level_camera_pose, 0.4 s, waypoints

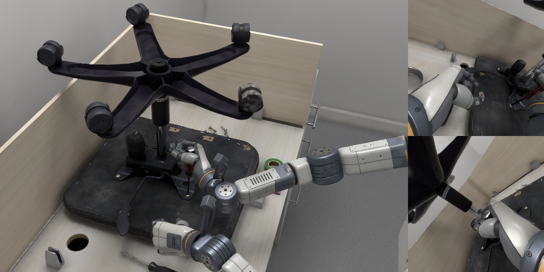R -74 817 944, -96 -2 29, 29 0 96, 0, tips 18 63 107, 20 42 70, 5 38 66, -10 34 62, -21 32 59. L -56 896 759, -2 58 82, 100 0 3, 15, tips 15 -26 125, 15 -68 125, 7 -43 74, -10 -40 66, -21 -39 59. Camera 1033, 2 63 78, 100 -3 0
R482704486404498529529500596000t500500500i500500500m500500500r500500500l500500500 L486724440498558582600500503015t500500500i500500500m500500500r500500500l500500500

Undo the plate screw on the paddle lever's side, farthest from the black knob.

R482707486404500529529500596000t500515489i500498495m500503499r500503498l501503498 L486724440498557582600500503015i500500501r501500499
